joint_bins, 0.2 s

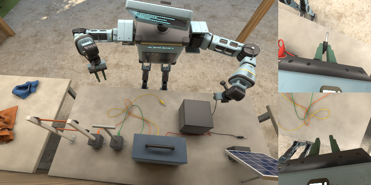R joints 74 90 -28 130 99 -87 16, 388 -380 229, 31 15 -94, 43 -90 0, 31. L joints 118 74 -102 102 102 -98 -144, 387 434 78, -36 -6 -93, -14 99 -1, 13. Torso joints 426. Base. Camera 919 -63 997, -50 -7 -86, -9 100 -2

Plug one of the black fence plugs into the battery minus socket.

128 128 128 128 128 128 128 73 126 130 131 132 136 135 162 1 128 128 128 128
